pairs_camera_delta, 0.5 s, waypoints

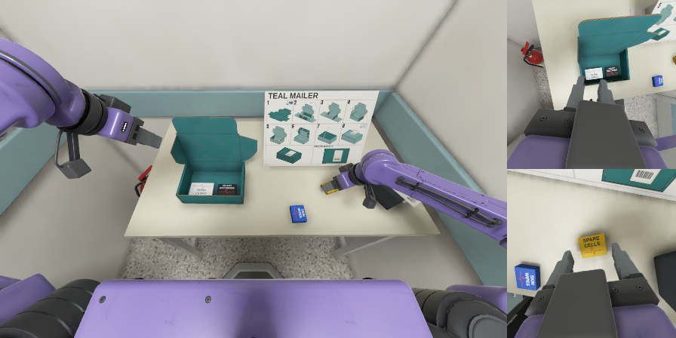R 309 60 641, -11 31 94, 93 -29 21, 73. L -247 -69 398, 15 13 98, 95 25 -18, 28. Base. Head 0 55. Camera 609, 0 -57 -82

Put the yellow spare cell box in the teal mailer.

R: position x=-2 y=+11 z=+28 rotation rx=+0.5 ry=+0.1 rz=+0.1 | L: position x=+0 y=+0 z=+0 | base forward=+0 left=+0 turn_left=+0.0
